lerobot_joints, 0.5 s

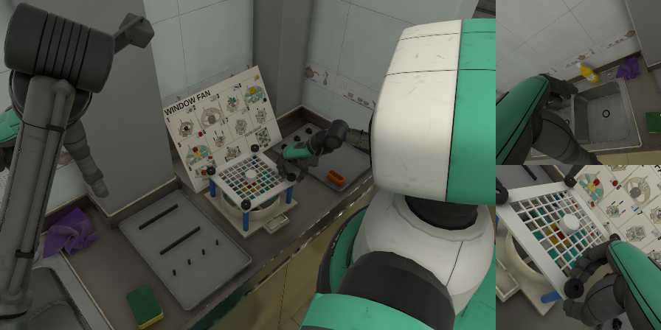R joints -38 42 24 118 43 -51 6, 337 -419 910, 0 0 -100, 100 -3 0, 30, tips 15 23 124, 24 69 125, 6 68 125, -10 42 58, -22 41 52. L joints 95 44 -46 110 73 -115 53, 423 172 1387, 0 0 -100, -100 0 0, 96, tips 15 12 123, 21 -106 124, 4 -106 125, -13 -107 122, -28 -104 102. Torso joints 393. Base. Camera 59 357 1719, 35 -64 -69, -87 -49 1
{"right_j1.pos": -37.9, "right_j2.pos": 42.2, "right_j3.pos": 24.0, "right_j4.pos": 118.4, "right_j5.pos": 43.4, "right_j6.pos": -50.9, "right_j7.pos": 6.1, "right_grip.pos": 31, "right_thumb_x.pos": 14.6, "right_thumb_y.pos": 23.1, "right_thumb_z.pos": 124.3, "right_index_x.pos": 24.0, "right_index_y.pos": 68.6, "right_index_z.pos": 125.0, "right_middle_x.pos": 5.9, "right_middle_y.pos": 68.0, "right_middle_z.pos": 124.9, "right_ring_x.pos": -10.0, "right_ring_y.pos": 41.9, "right_ring_z.pos": 58.1, "right_little_x.pos": -22.0, "right_little_y.pos": 40.6, "right_little_z.pos": 52.3, "left_j1.pos": 94.8, "left_j2.pos": 44.4, "left_j3.pos": -45.9, "left_j4.pos": 110.0, "left_j5.pos": 73.5, "left_j6.pos": -115.1, "left_j7.pos": 53.0, "left_grip.pos": 100, "left_thumb_x.pos": 15.1, "left_thumb_y.pos": 12.0, "left_thumb_z.pos": 123.1, "left_index_x.pos": 21.1, "left_index_y.pos": -105.7, "left_index_z.pos": 124.2, "left_middle_x.pos": 4.0, "left_middle_y.pos": -106.2, "left_middle_z.pos": 125.3, "left_ring_x.pos": -12.5, "left_ring_y.pos": -106.9, "left_ring_z.pos": 121.6, "left_little_x.pos": -28.1, "left_little_y.pos": -104.4, "left_little_z.pos": 102.2, "t1.pos": 392.9, "forward.pos": 0.0, "left.pos": 0.0, "turn_left.pos": 0.0}

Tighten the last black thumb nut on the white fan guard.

{"right_j1.pos": -28.4, "right_j2.pos": 62.5, "right_j3.pos": 14.6, "right_j4.pos": 96.7, "right_j5.pos": 99.4, "right_j6.pos": -60.1, "right_j7.pos": -71.3, "right_grip.pos": 32, "right_thumb_x.pos": 14.5, "right_thumb_y.pos": 23.8, "right_thumb_z.pos": 124.3, "right_index_x.pos": 24.0, "right_index_y.pos": 69.6, "right_index_z.pos": 125.0, "right_middle_x.pos": 5.9, "right_middle_y.pos": 68.7, "right_middle_z.pos": 124.8, "right_ring_x.pos": -10.0, "right_ring_y.pos": 39.5, "right_ring_z.pos": 64.3, "right_little_x.pos": -20.8, "right_little_y.pos": 39.1, "right_little_z.pos": 58.4, "left_j1.pos": 94.8, "left_j2.pos": 44.4, "left_j3.pos": -46.0, "left_j4.pos": 110.0, "left_j5.pos": 73.4, "left_j6.pos": -115.0, "left_j7.pos": 52.9, "left_grip.pos": 100, "left_thumb_x.pos": 15.1, "left_thumb_y.pos": 12.0, "left_thumb_z.pos": 123.1, "left_index_x.pos": 21.1, "left_index_y.pos": -105.7, "left_index_z.pos": 124.2, "left_middle_x.pos": 4.0, "left_middle_y.pos": -106.2, "left_middle_z.pos": 125.3, "left_ring_x.pos": -12.5, "left_ring_y.pos": -106.9, "left_ring_z.pos": 121.6, "left_little_x.pos": -28.1, "left_little_y.pos": -104.4, "left_little_z.pos": 102.2, "t1.pos": 393.5, "forward.pos": 0.0, "left.pos": 0.0, "turn_left.pos": 0.0}
